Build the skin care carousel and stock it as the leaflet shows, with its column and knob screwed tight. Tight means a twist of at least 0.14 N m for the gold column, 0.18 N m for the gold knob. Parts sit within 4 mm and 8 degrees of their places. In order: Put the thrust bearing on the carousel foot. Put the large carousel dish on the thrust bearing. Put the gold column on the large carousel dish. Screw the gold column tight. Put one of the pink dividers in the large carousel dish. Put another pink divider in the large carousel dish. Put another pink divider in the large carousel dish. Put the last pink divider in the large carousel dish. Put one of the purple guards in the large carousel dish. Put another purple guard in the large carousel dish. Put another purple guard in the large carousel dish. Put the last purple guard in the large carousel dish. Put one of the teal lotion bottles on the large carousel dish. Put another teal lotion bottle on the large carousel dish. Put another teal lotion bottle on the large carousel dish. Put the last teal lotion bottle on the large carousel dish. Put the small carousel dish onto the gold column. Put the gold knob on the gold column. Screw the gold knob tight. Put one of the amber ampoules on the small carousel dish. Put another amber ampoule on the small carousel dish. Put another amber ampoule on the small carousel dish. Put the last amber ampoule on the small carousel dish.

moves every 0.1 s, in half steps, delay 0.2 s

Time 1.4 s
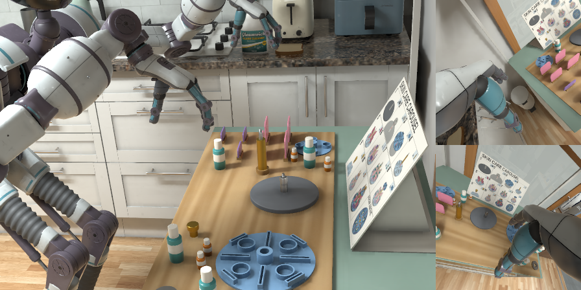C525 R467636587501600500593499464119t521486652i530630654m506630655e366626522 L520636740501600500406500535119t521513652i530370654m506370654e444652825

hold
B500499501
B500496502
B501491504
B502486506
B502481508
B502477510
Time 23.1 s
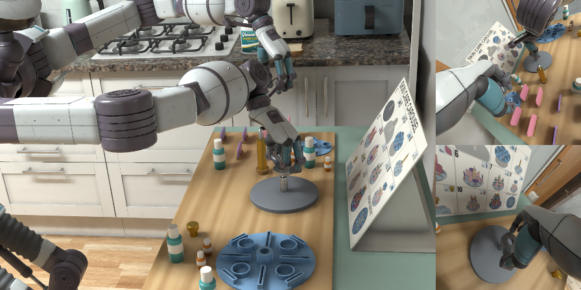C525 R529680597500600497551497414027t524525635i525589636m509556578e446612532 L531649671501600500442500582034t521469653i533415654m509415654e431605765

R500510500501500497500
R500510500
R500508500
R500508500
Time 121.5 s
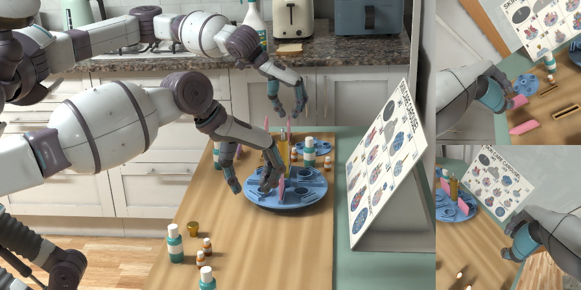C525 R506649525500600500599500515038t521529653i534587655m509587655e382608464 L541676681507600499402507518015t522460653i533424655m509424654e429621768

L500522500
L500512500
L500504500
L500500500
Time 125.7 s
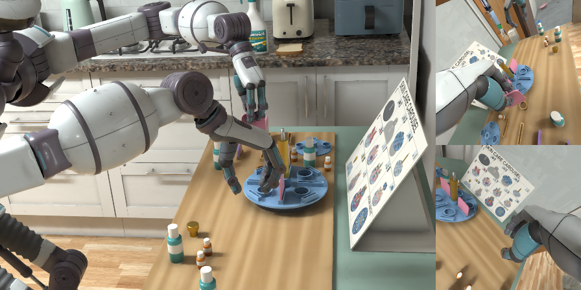C525 R506649525500600500599500515038t521529653i534587655m509587655e382608464 L512657637504600496457505590000t522453652i534434654m509433654e439616758

L495510423500538500500e547516434
L497512423500538500500e546518430
L502518423499538503500e547520421
L506526424501538502500e547522415
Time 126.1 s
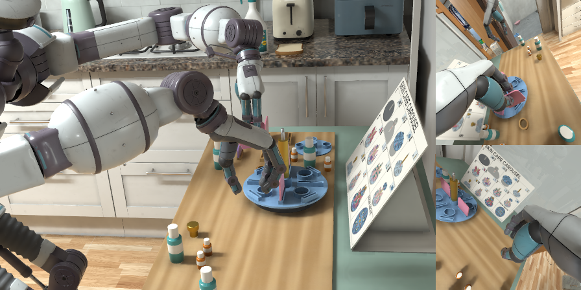C525 R506649525500600500599500515038t521529653i534587655m509587655e382608464 L510658621502600495484505599000t522453652i534434654m509433654e449618745

L509534432500532500500e539524422
L507538445500524500500
L506536466499516498500
L501534485
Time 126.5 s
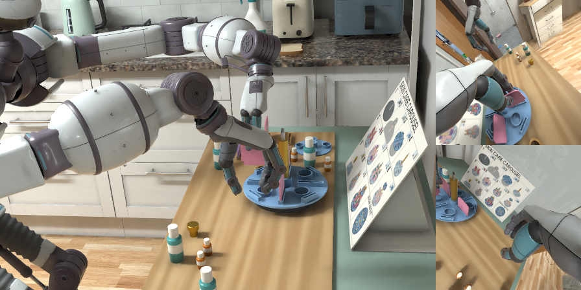C525 R507649525500600500599500515038t521529653i534587655m509587655e382608464 L512664604500600495513505599000t522453652i534434654m509433654e459623728

L501520496
L500508500500500500500
hold
hold
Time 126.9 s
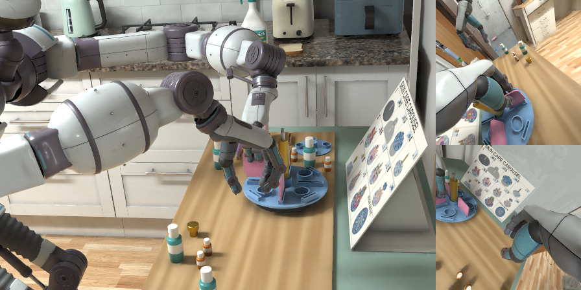C525 R506649525500600500599500515038t521529653i534587655m509587655e382608464 L512670601500600495518505598000t522453652i534434654m509433654e461627723

L503500501
L506504500498500501500
L508506499
L506508498
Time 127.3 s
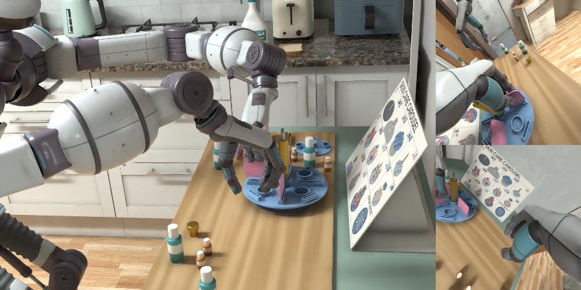C525 R506649525500600500599500515038t521529653i534587655m509587655e382608464 L512670601500600495518505598000t522453652i534434654m509433654e461627723

L502506499
L500508500
L500508500
L500510500
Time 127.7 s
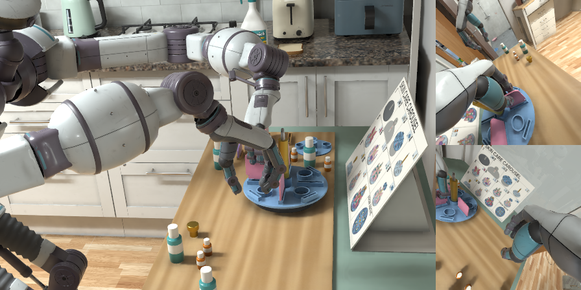C525 R506649525500600500599500515038t521529653i534587655m509587655e382608464 L513672601499600495518505598000t522453652i534434654m509433654e461628722

L500510500
L500512500
L500510500
L500510500e499498503
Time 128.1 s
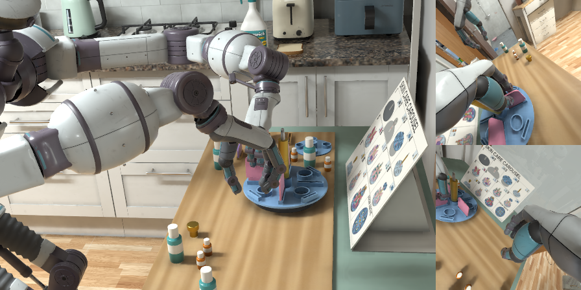C525 R506649525500600500599500515038t521529653i534587655m509587655e382608464 L513673601499600495518506598000t522453652i534434654m509433654e461629722

L500506500
hold
hold
Lt502493498m499503499
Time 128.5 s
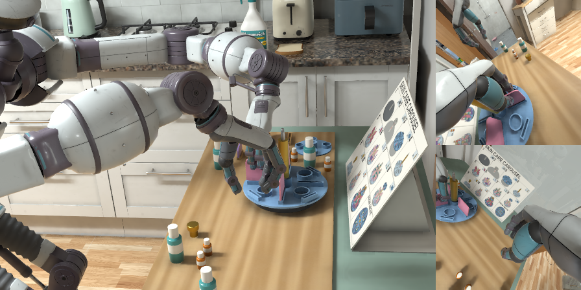C525 R506649525500600500599500515038t521529653i534587655m509587655e382608464 L513675601499600495518505598000t522453652i534434654m509433654e461629722

Lt501498499i500501499m500501499
Lt500501500i500499500m500499500
L500502500
Lt500501500i500499500m500499500
Li500499500m500499500
Lt500503500i500497500m500497500
Lt500505500i500493500m500494500
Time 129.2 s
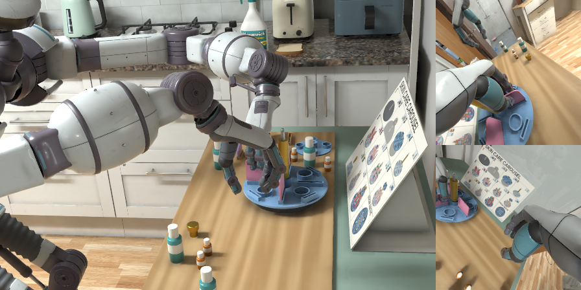C525 R506649525500600500599500515038t521529653i534587655m509587655e382608464 L513675601499600495518505598002t522455653i534432655m509431654e461630722

Lm500494500
Li500495500
L501496502
L501476504500498500500
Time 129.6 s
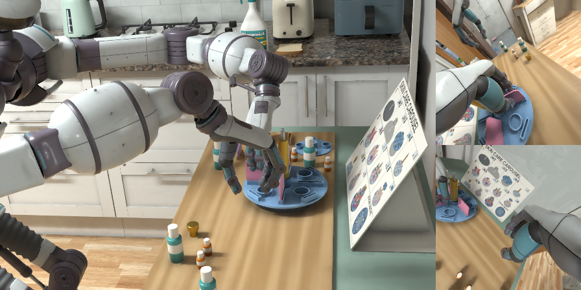C525 R506649525500600500599500515038t521529653i534587655m509587655e382608464 L513675601499600495518505598013t521460653i534426654m509425654e461630722

L501454508500494500500
L501438523499486498500
L503436541500478500500e480462549
L506444557500470500500e471460565
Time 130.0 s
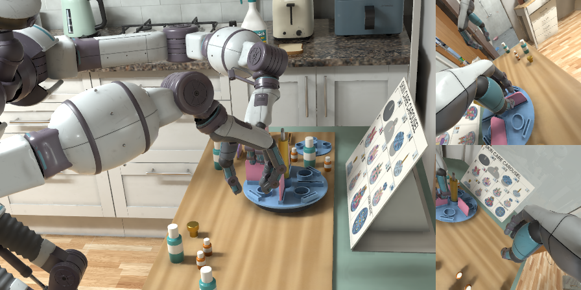C525 R507649525500600500599500515038t521529653i534587655m509587655e382608464 L514669602500600494515505599015t522460652i534424654m509424654e461628723

L509456564500466500500e465466571
L510470568500464500500e462474570
L510476568498464501500e460478568
L508484569500462500500
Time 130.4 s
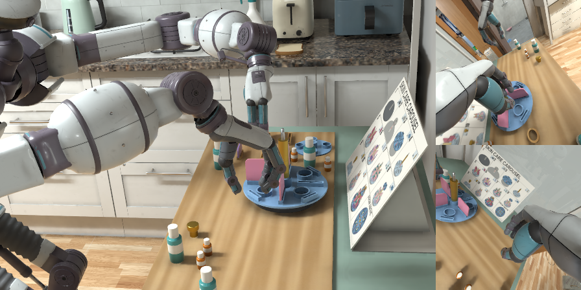C525 R506649525500600500599500515038t521529653i534587655m509587655e382608464 L515658614502600494493506600015t522460652i534424654m509424654e456620735

L508486569500462500500
L508490569500464500500
L508496569500464500500
L510498568500464500500e456486553
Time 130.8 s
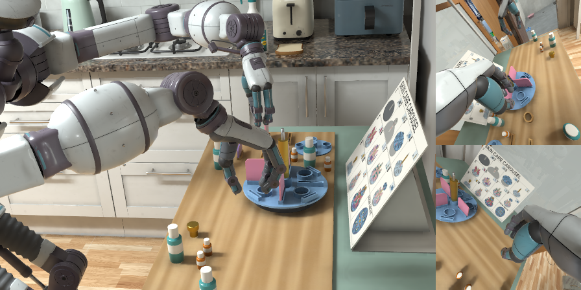C525 R506649525500600500599500515038t521529653i534587655m509587655e382608464 L517655627503600494469506595015t522460652i534424654m509424654e447616749

L510500566500462500500
L510502566500462500500
L508506569502464499500
L508508569502464499500
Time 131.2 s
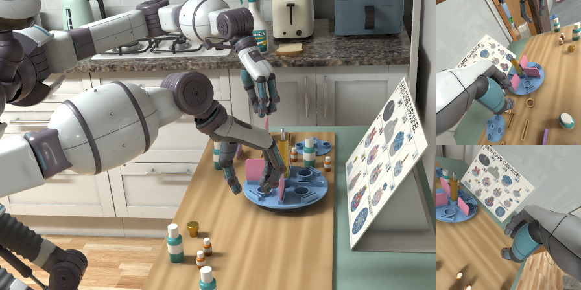C525 R506649525500600500599500515038t521529653i534587655m509587655e382608464 L519655641504600495445507583015t522460652i534424654m509424654e438614759

L510510568500464500500e461496536
L510514568500462500500
L510516568502462499500
L510520568502464499500
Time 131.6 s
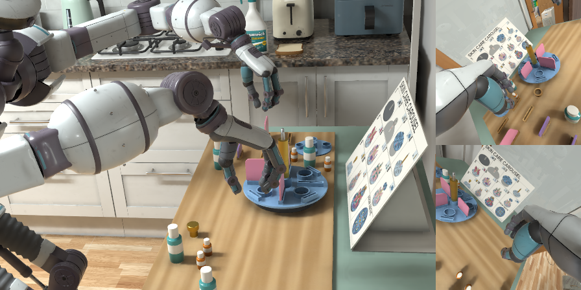C525 R506649525500600500599500515038t521529653i534587655m509587655e382608464 L521656657506600496423507563015t522460652i534424654m509424654e430614767

L510522566500464500500
L510530566500462500500
L510536566502464499500e475502519
L508540556502470499500e480504515
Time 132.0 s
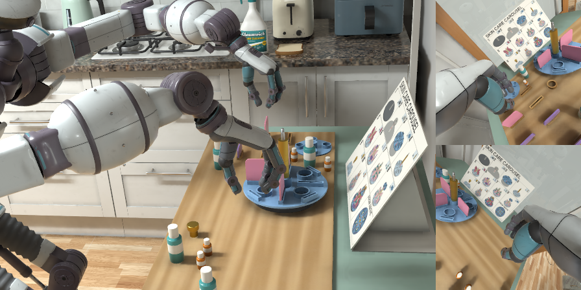C525 R506649525500600500599500515038t521529653i534587655m509587655e382608464 L523661672507600497408507540015t522460652i534424654m509424654e423615773

L506542542502476499500
L503542527503484501500
L503532514
L502520506500498500500
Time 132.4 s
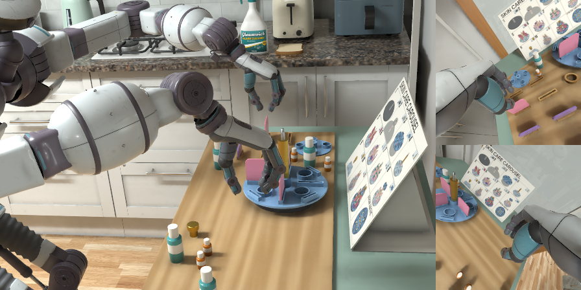C525 R506649525500600500599500515038t521529653i534587655m509587655e382608464 L524669683507600499402507520015t522460652i534424654m509424654e418617776

hold
L500500500
hold
hold
L497516499502500499500
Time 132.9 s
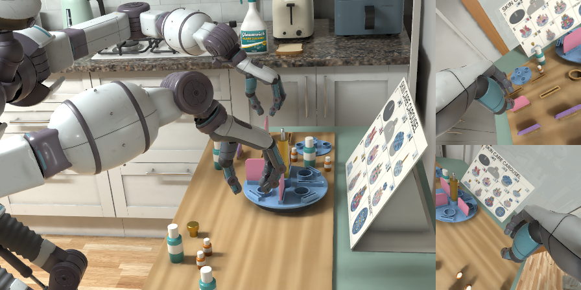C525 R506649525500600500599500515038t521529653i534587655m509587655e382608464 L524673684507600499402507518015t522460652i534424654m509424654e418618777

L496530499
L496538499
L498536501
L498532501
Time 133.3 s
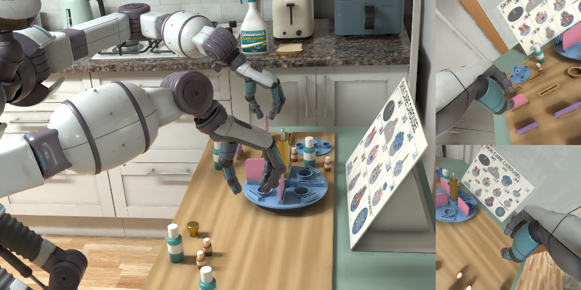C525 R506649525500600500599500515038t521529653i534587655m509587655e382608464 L524677684508600500402507518015t522460652i534424654m509424654e418619777

L501524502
L501514502
L500504500
hold
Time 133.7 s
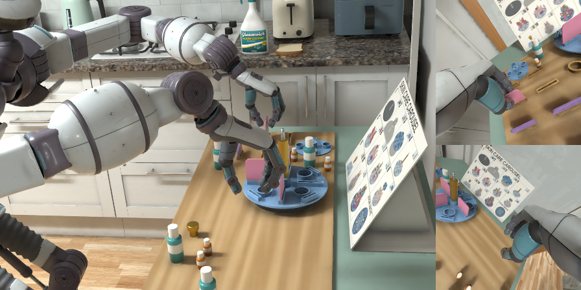C525 R506649525500600500599500515038t521529653i534587655m509587655e382608464 L524683684507600500402507518015t522460652i534424654m509424654e418622777

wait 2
Li500501500m500501500
Lt500497500i500504500m500504500
hold
Li500505500m500504500
Lt500498501i500505500m500504500
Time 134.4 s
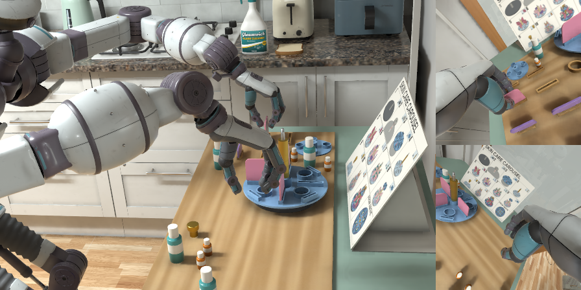C525 R506649525500600500599500515038t521529653i534587655m509587655e382608464 L524683684508600500402507518015t522460652i534425654m509425654e418622777

Lt500498501i500505500m500504500
Lt500497500i500505500m500504500
Lt500495500i500504500m500505500
L500498500t500495500
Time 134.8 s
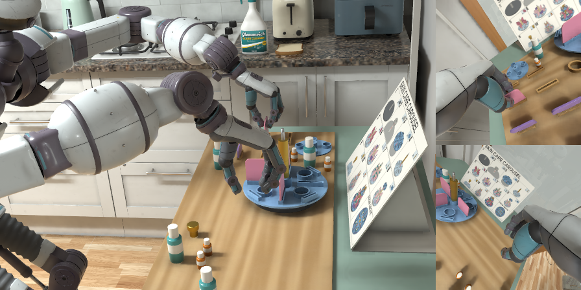C525 R506649525500600500599500515038t521529653i534587655m509587655e382608464 L524683684508600500402507518005t522457653i534432655m509431654e418622777

L500484500t500496499i499502499m500500499e500488500
L500470500t500492497i498504498m499502498
L499464498t501488495i498505497m499504497
L499472498t501489496
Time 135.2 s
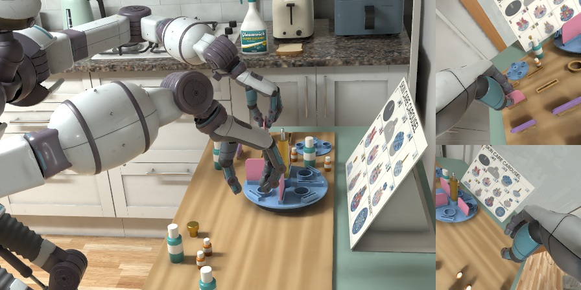C525 R506649525500600500599500515038t521529653i534587655m509587655e382608464 L524682684507600500402507518001t522455654i534434655m509433655e418621777

L500484500t501489497i499506498m500506498
hold
hold
hold
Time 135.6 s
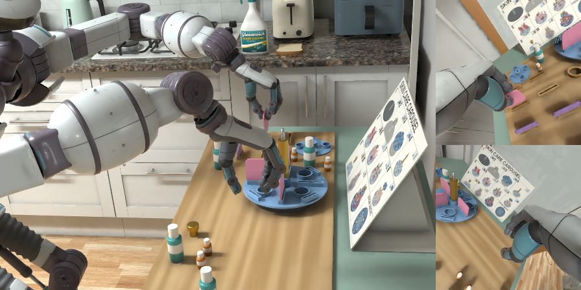C525 R506649525500600500599500515038t521529653i534587655m509587655e382608464 L524676684508600500402508518000t521453653i533434654m509433654e418619777

hold
L511480494500504500500
L523460486500508500500
L545446470500518500500
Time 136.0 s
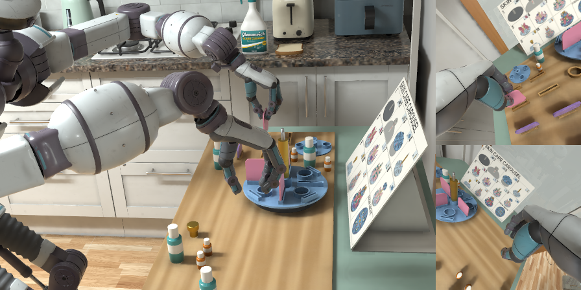C525 R506649525500600500599500515038t521529653i534587655m509587655e382608464 L524676684507600500402507518000t521454653i534434654m510433654e418619777

L561448456502526499500e552480459
L573452446500532500500e559476451
L575460439500536500500
L571464436500538500500
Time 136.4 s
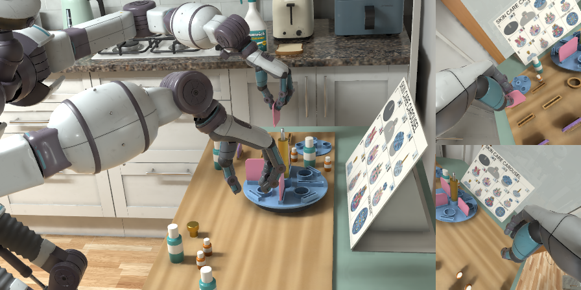C525 R506649525500600500599500515038t521529653i534587655m509587655e382608464 L534665677507600500406507533000t521454653i534434654m510433654e425616772

L566472433500538500500
L558474434499538498500
L551478430499538498500
L542480429499536498500e551500432
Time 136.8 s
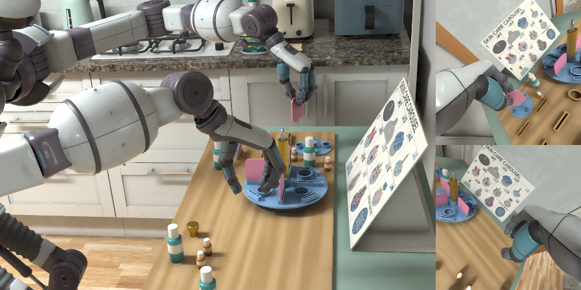C525 R506649525500600500599500515038t521529653i534587655m509587655e382608464 L548658664506600498418506557000t521454653i534434654m510433654e439614759

L535484427500536500500e553500425
L528488427500538500500e549504425
L521490423499538498500e543508427
L514492422499538498500e542510423
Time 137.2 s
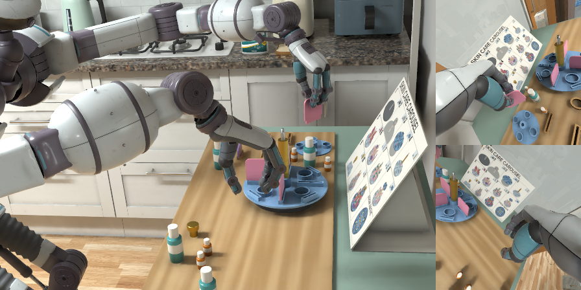C525 R506649525500600500599500515038t521529653i534587655m509587655e382608464 L557654649505600497437505577000t521454653i534434654m510433654e450614744

L505496420500538500500e537508422
L498498418500536500500
L492500418500536500500
L485506417500538500500
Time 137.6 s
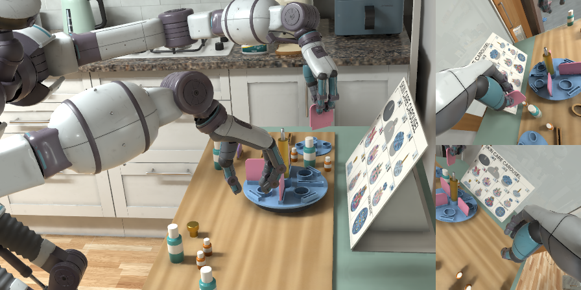C525 R506649525500600500599500515038t521529653i534587655m509587655e382608464 L559652632504600496461505592000t521454653i534434654m510433654e459616727

L477510413500538500500t502489496i499505498m499506497e525506422
L470516411502538499500
L464520411502536499500
L458532417501534502500
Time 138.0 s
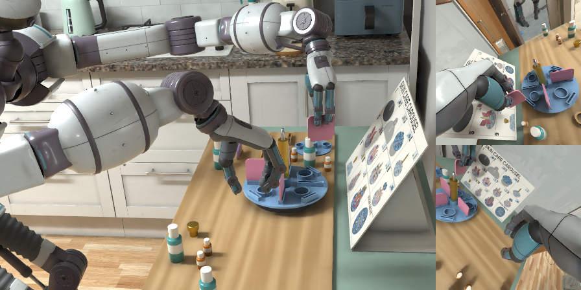C525 R506649525500600500599500515038t521529653i534587655m509587655e382608464 L556654614503600495487505599000t522454653i534434654m509434654e465618711

L459540427501530502500e511518444
L467546446500522500500
L477546463500516500500
L487542481
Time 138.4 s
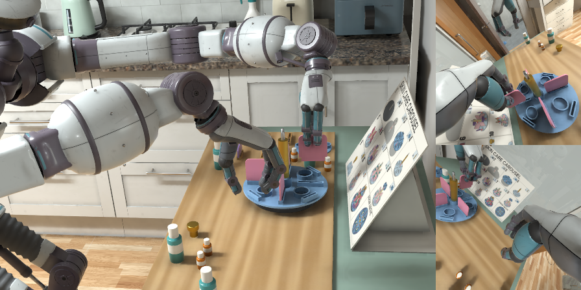C525 R506649525500600500599500515038t521529653i534587655m509587655e382608464 L547661598501600496511504599000t522454653i534434654m509434654e469622697

L492536490500504500500
L497520497
hold
hold
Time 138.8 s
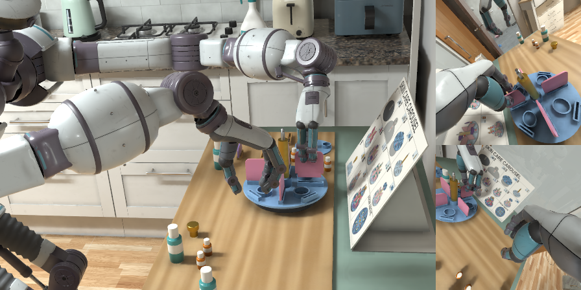C525 R506649525500600500599500515038t521529653i534587655m509587655e382608464 L545669594501600496517504599000t522454653i534434654m509434654e469626694

hold
hold
L503502501499502503500
L504506501
L506508500501504502500
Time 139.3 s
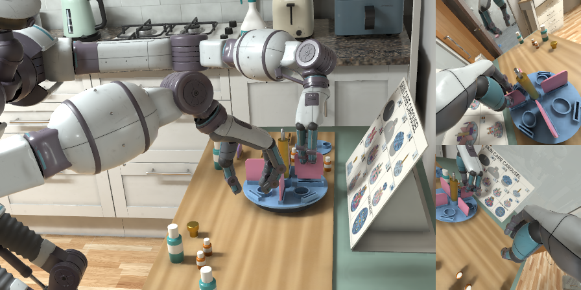C525 R506649525500600500599500515038t521529653i534587655m509587655e382608464 L545669594501600496517504598000t522454653i534434654m509434654e469627694

L504508501
L502506499
L500508500
L500508500
